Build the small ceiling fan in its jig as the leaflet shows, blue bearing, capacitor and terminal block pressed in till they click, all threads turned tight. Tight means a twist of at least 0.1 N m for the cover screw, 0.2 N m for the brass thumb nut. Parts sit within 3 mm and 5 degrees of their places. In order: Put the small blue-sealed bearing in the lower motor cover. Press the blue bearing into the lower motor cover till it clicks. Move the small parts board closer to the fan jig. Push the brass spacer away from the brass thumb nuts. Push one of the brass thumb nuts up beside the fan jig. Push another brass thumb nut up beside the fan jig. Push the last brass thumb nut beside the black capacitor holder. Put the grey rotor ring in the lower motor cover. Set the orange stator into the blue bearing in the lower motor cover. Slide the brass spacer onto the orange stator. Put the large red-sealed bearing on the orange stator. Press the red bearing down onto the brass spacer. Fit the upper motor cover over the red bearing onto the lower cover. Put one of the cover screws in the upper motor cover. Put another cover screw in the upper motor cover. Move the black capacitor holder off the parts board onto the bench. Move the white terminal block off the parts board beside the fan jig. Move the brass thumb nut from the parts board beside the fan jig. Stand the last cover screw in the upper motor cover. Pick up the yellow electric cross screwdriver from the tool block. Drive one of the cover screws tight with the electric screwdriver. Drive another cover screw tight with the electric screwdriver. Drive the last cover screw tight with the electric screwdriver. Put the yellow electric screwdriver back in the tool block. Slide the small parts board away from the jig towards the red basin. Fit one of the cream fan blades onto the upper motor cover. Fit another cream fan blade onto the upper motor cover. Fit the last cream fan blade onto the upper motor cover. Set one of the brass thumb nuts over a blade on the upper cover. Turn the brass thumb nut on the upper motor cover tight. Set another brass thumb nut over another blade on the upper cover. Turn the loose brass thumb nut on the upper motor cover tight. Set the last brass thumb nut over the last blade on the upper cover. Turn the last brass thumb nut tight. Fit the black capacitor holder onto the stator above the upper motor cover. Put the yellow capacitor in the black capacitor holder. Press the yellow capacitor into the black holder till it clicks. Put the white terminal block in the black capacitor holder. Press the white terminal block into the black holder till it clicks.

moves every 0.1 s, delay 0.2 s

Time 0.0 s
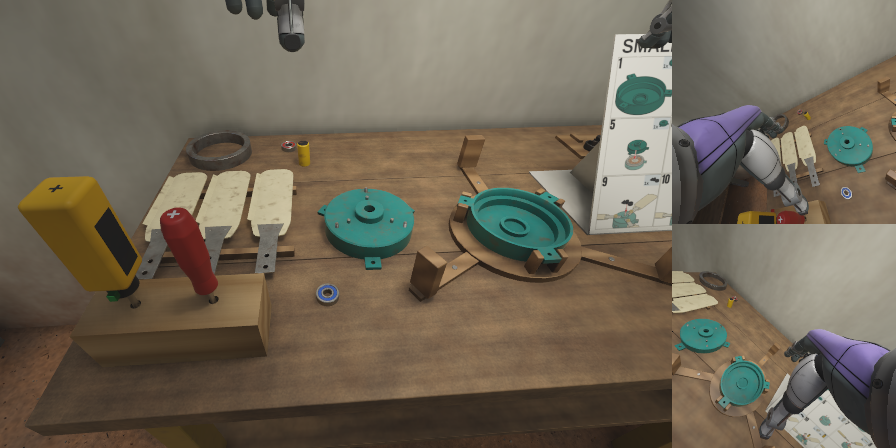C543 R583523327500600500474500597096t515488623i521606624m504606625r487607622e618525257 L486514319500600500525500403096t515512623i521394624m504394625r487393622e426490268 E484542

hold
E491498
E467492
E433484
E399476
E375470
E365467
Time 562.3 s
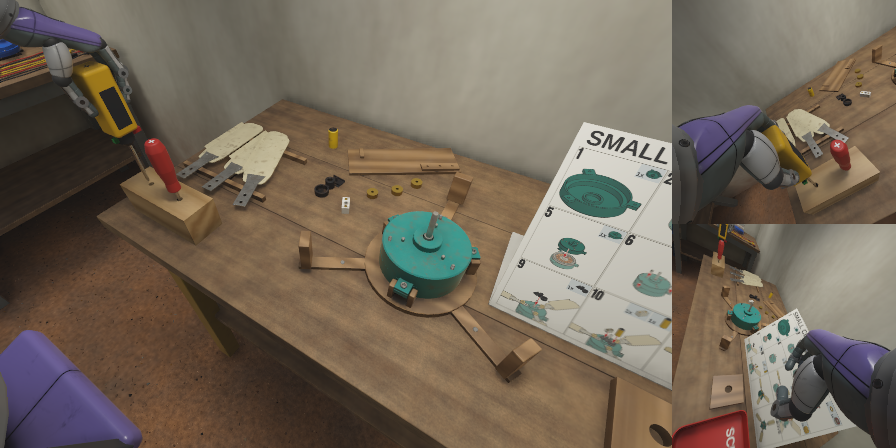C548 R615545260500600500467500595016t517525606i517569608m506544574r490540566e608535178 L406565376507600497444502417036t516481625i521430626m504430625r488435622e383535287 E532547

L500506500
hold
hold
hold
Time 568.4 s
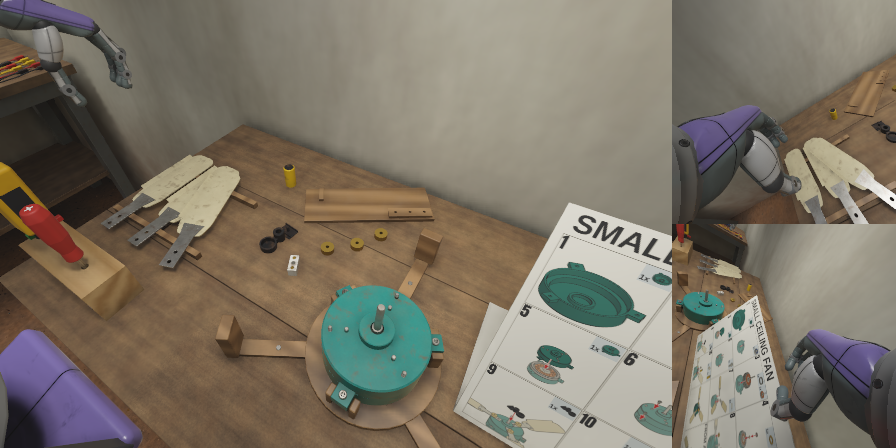C548 R615545260500600500467500595016t517525606i517569608m506544574r490540566e608535178 L406560376507600497444502417058t515490624i521417626m504417625r488416621e384534289 E532547

Lt500507501i498492501m500516493r500510498
Lt500515501i496484500m501530478r500531486
Lt500519499i495481498m502533461r502542461
Lt500515497i496487497m502523462r502532454
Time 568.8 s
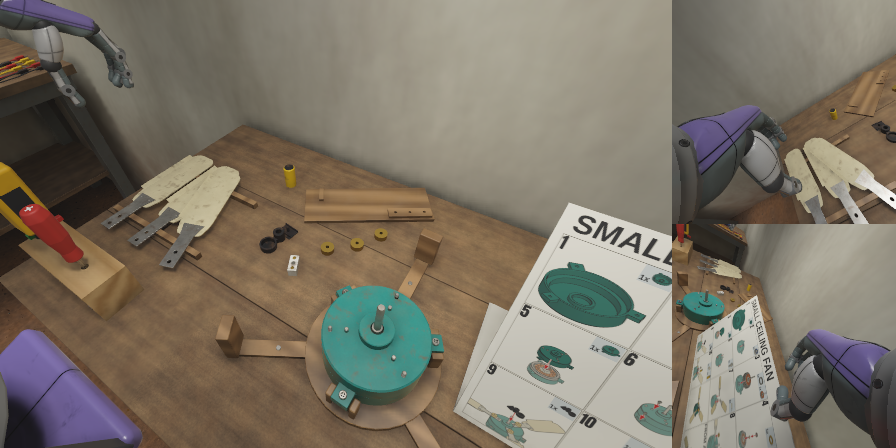C548 R615545260500600500467500595016t517525606i517569608m506544574r490540566e608535178 L406560376507600497444502417060t515494625i520411627m504427621r488422620e384534289 E532547

Lt500508498r502513465
hold
Lm500501494r500500494
Lm500500495r500499496
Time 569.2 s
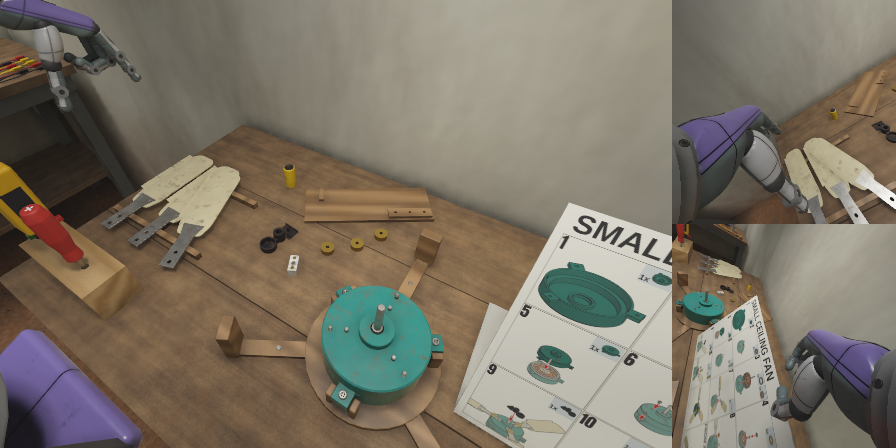C548 R615545260500600500467500595016t517525606i517569608m506544574r490540566e608535178 L406560376507600497444502417071t515512623i515395624m506457580r490461572e384534289 E532547

hold
L504503500500499500500r500499498
L512507500500498500500
L522513500500495501500
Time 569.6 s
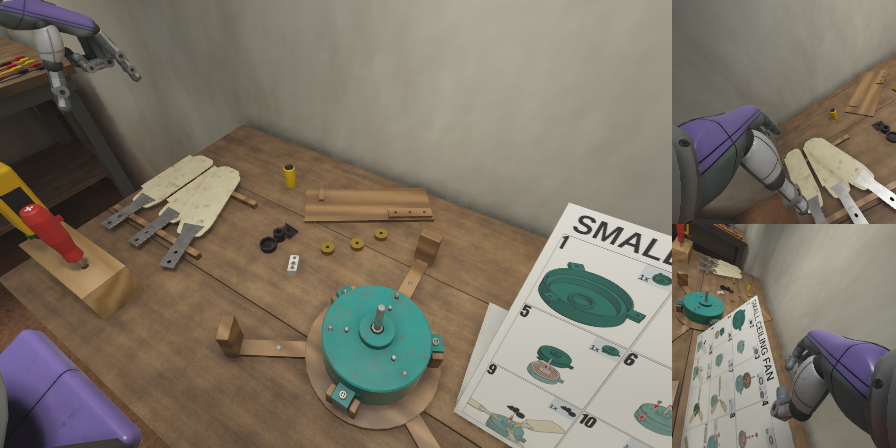C548 R615545260500600500467500595016t517525606i517569608m506544574r490540566e608535178 L406560376507600497445502417071t515512623i515395624m506457574r490460567e384534289 E532547

L533520501500493501500
L540525501500492501500
L544527500500491501500
L545527500500490501500
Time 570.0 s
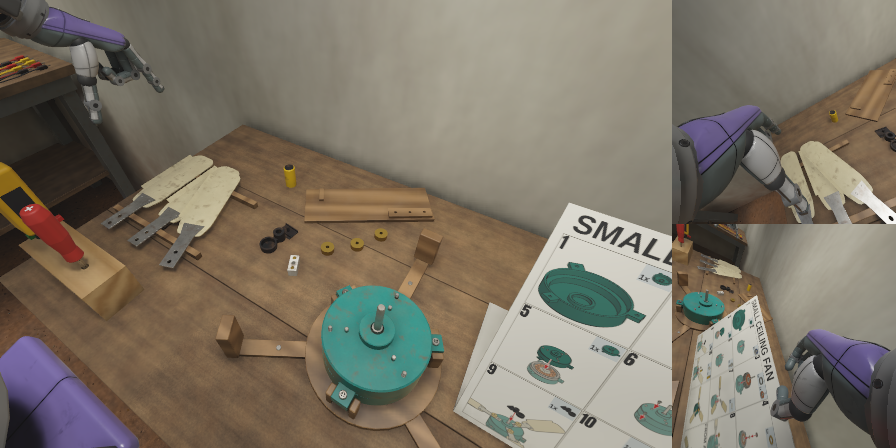C548 R615545260500600500468500595016t517525606i517569608m506544574r490540566e608535178 L416566376506600498451501413071t515512623i515395624m506457574r490460566e383534288 E532547

L545527501500490501500
L546527501500491501500
L545527501501491501500
L545527500501490501500
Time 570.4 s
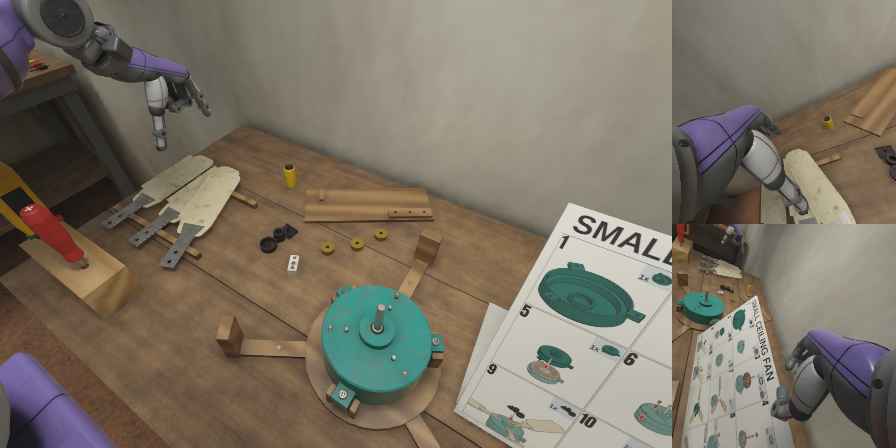C548 R615545260500600500468500595016t517525606i517569608m506544574r490540566e608535178 L435578376504600498463500407071t515512623i515395624m506457574r490460566e384534290 E532547

L545527500500490501500
L545527501500490501500
L545528501500490501500
L545527501501491501500e530500531
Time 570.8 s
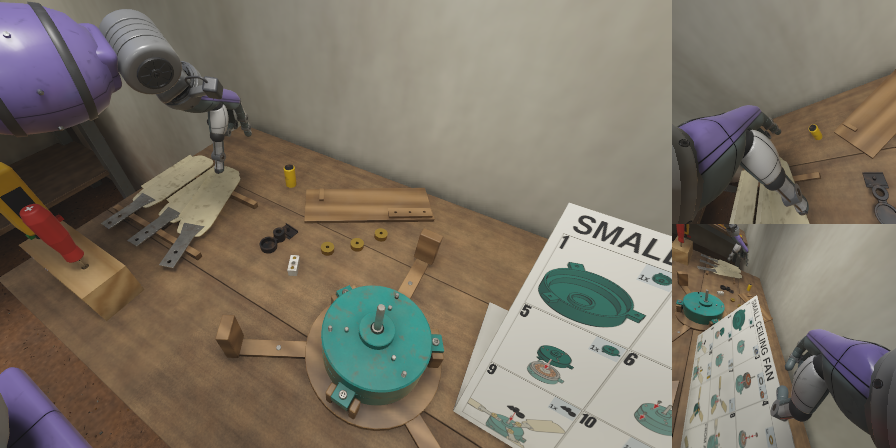C548 R615545260500600500468500595016t517525606i517569608m506544574r490540566e608535178 L454589376503600499476500403071t515512623i515395624m506457574r490460566e391533299 E532547

L545526501501491501500e535502531
L545525502501490501500e540504531
L542527500500490501500
L534521501500493501500
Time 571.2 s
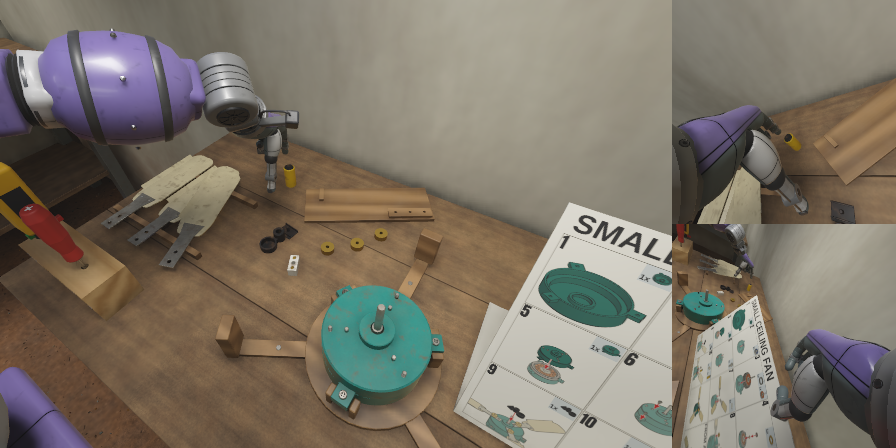C548 R615545260500600500468500595016t517525606i517569608m506544574r490540566e608535178 L473600376501600500489500401071t515512623i515395624m506457574r490460566e404534312 E532547

L525515500500495500500
L516508500500497500500
hold
hold
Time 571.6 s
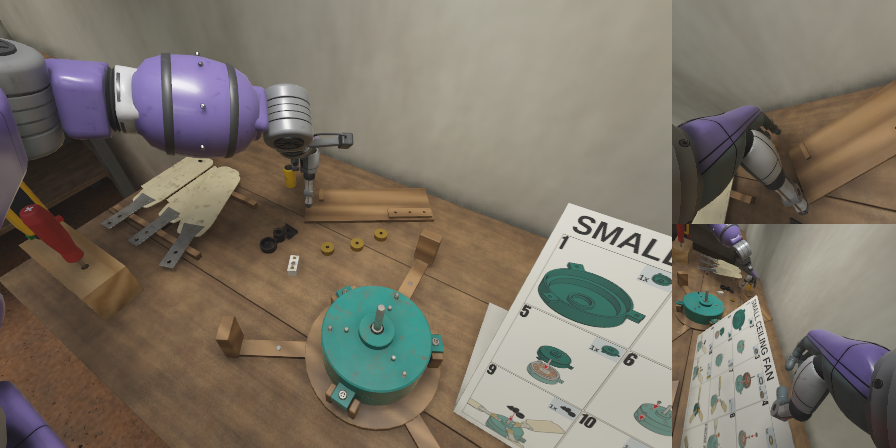C548 R615546260500600500467500595016t517525606i517569608m506544574r490540566e608535178 L486609376500600500499500400071t515512623i515395624m506457574r490460566e418538321 E532547

L499500500
hold
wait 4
L500508500
L500517500500499499500
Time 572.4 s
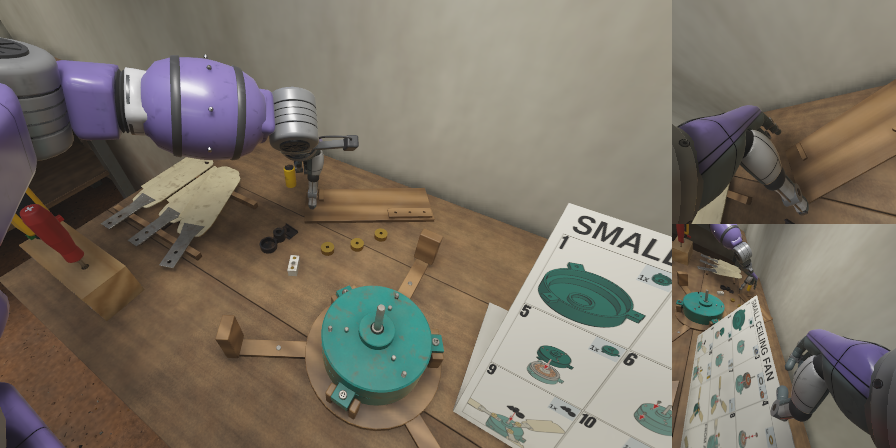C548 R615546260500600500467500595016t517525606i517569608m506544574r490540566e608535178 L487609376500600500499500400071t515512623i515395624m506457574r490460566e420538322 E532547

L501522500
L500520501
L500516500
L500511500
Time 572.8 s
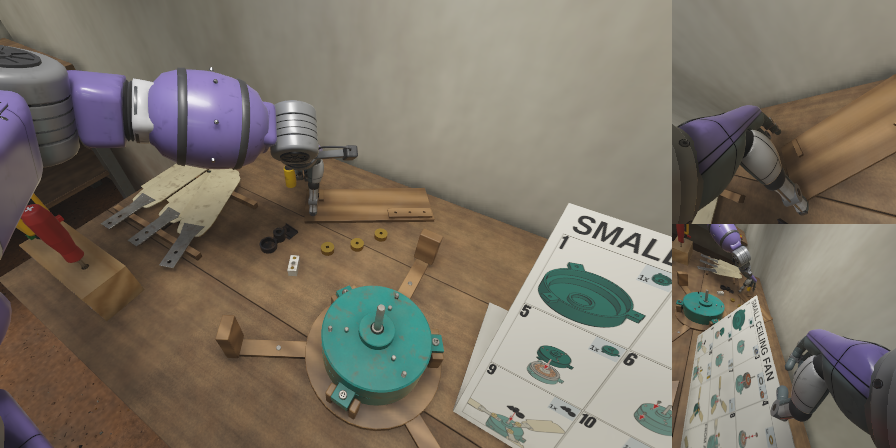C548 R615546260500600500468500595016t517525606i517569608m506544574r490540566e608535178 L487615376501600500500500400071t515512623i515395624m506457574r490460566e421540322 E532547

L500508500
L500507500
L500505500
hold
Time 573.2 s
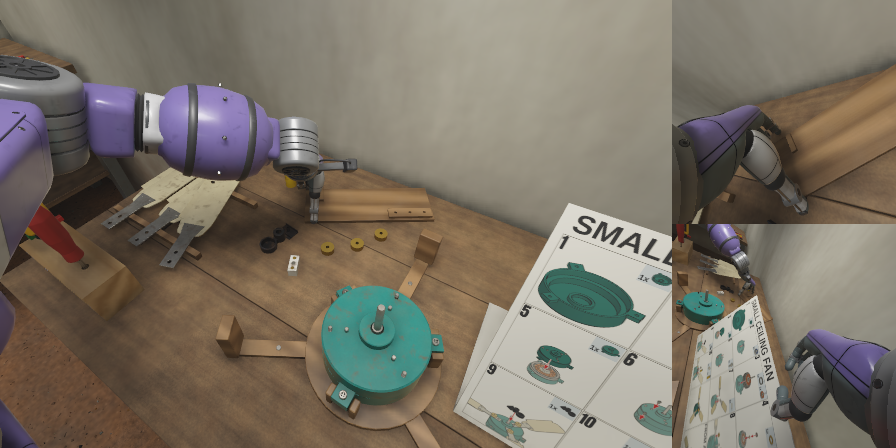C548 R615546260500600500468500595016t517525606i517569608m506544574r490540566e608535178 L487620376501600500500500400071t515512623i515395624m506457574r490460566e423543322 E532547

hold
Lt500498501i500508502
Lt500496501i500509501
Lt500495501i500507501
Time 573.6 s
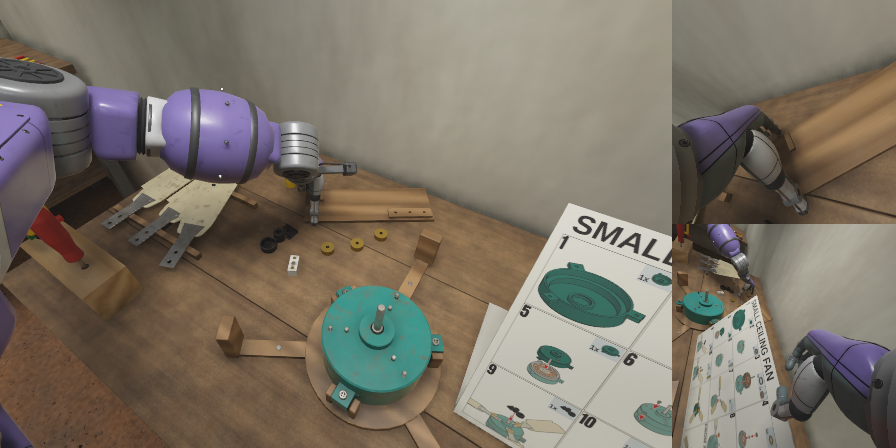C548 R615546260500600500467500595016t517525606i517569608m506544574r490540566e608535178 L487621376501600500500500400071t515512623i515395624m506457574r490460566e423543322 E532547

Lt500493501i500501500
Lt500497501i500503501
Lt500494502i500509501m500500499r500500499
Lt500493502i500511501m500500497r500500497
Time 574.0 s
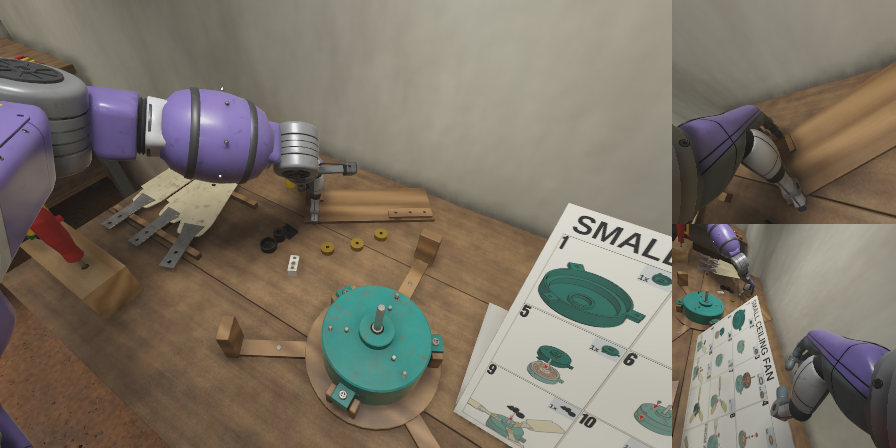C548 R615546260500600500467500595016t517525606i517569608m506544574r490540566e608535178 L487621376501600500500500400064t515508624i515401625m506457574r490460566e423543322 E532547

Li500509501
Lt500492501i500506501m500500497r500500497
Lt500491501i500508501m500500497r500500497
Lt500491501i500509500m500500497
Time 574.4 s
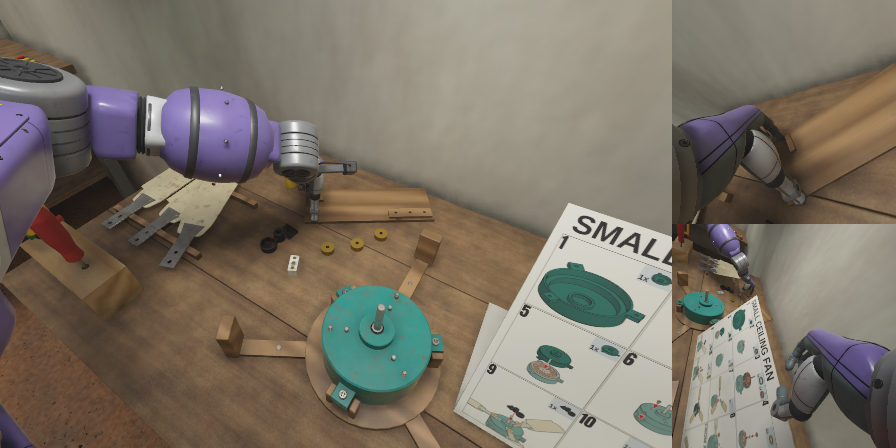C548 R615546260500600500467500595016t517525606i517569608m506544574r490540566e608535178 L487621376501600500500500400056t515504625i515409626m506457571r490460564e423543322 E532547

Lt500494501m500500497r500500497
Lt500496501i500507500m500500497
Lt500498500i500504500m500500497r500499497
Lt500499500i500502500m500499498
Lt500501500i500501501m500499500r500499499
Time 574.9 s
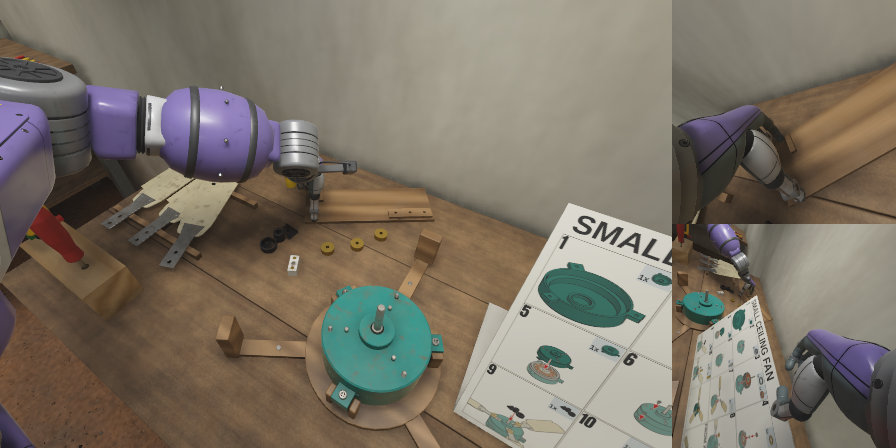C548 R615546260500600500467500595016t517525606i517569608m506544574r490540566e608535178 L487621376501600500500500400053t515501626i515410626m506457567r490459560e423543322 E532547

Lt500502500i500500501m500500502r500500502
Li500497500m500500503r500500503
L500500499t500499500i500499500m500500503
L500498499t500497500i500502500m500500502r500500502
Lt500500499i500498500m500500502r500501502
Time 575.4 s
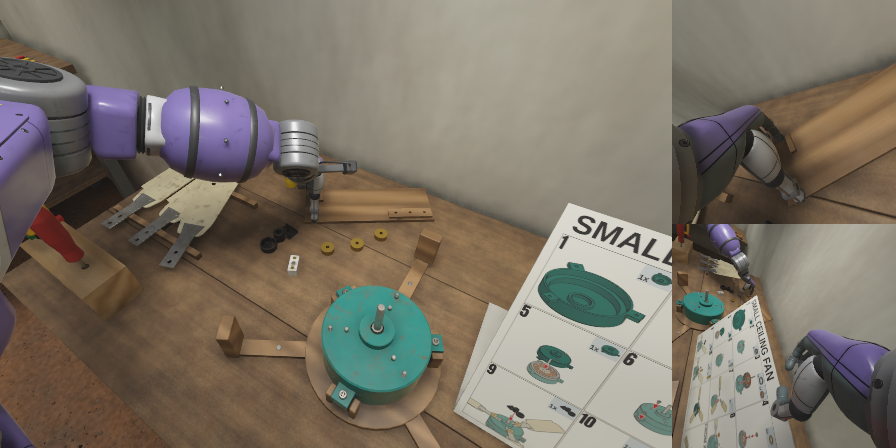C548 R615546260500600500467500595016t517525606i517569608m506544574r490540566e608535178 L487621376501600500500500400054t515502626i515409626m506456567r490459560e423543322 E532547

Lt500507499i500491499m500500504r500501504
Lt500512498i500486498m500500505r500501504
Lt500510498i500489498r500500503
Lr500500502
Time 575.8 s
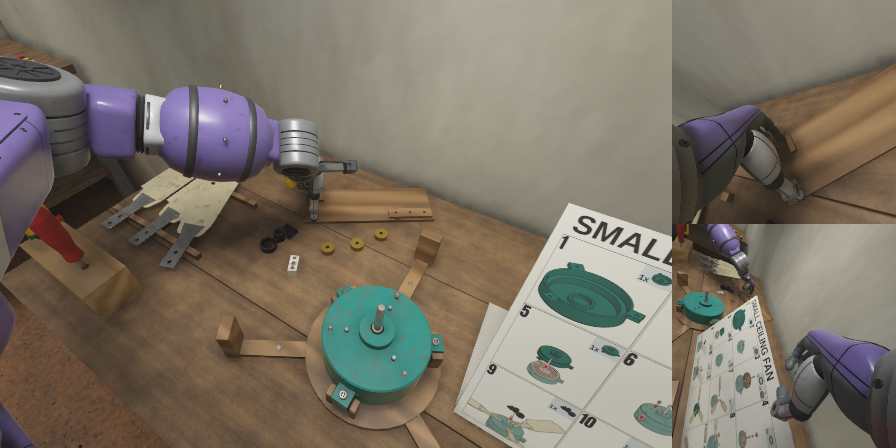C548 R615546260500600500468500595016t517525606i517569608m506544574r490540566e608535178 L487620376501600500500500400056t515502625i515406626m506456571r490459563e423543322 E532547

hold
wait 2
L500502500
L500505500
L500506500e502499501
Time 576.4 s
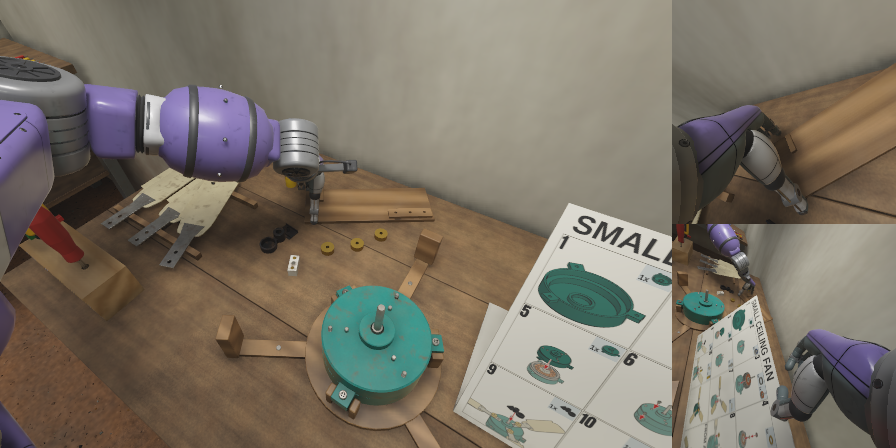C548 R615546260500600500467500595016t517525606i517569608m506544574r490540566e608535178 L487620376501600500500500400071t515512623i515396624m506456574r490460566e423543322 E532547

L500506500
hold
hold
hold
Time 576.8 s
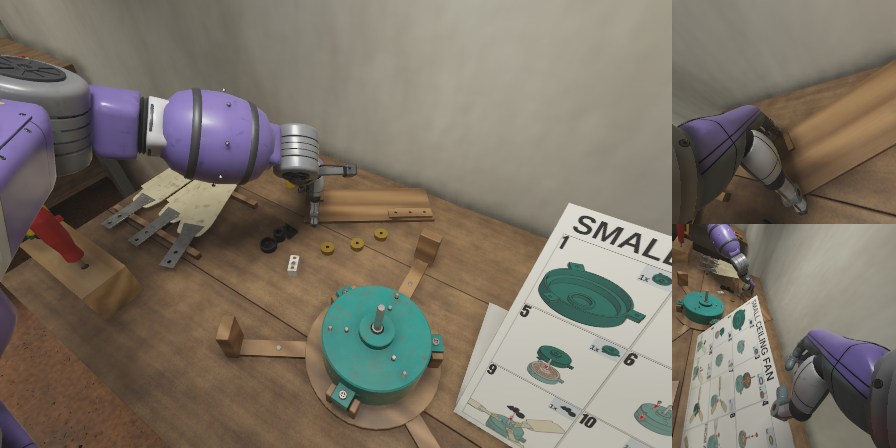C548 R615545260500600500468500595016t517525606i517569608m506544574r490540566e608535178 L487622376501600500500500400071t515512623i515396624m506456574r490460566e423543322 E532547

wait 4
Lt500496501i500505501
hold
Lt500496501i500502500
Lt500490503i500503501m500500499r500500499
Lt500484504i500507502m500500497r500500497
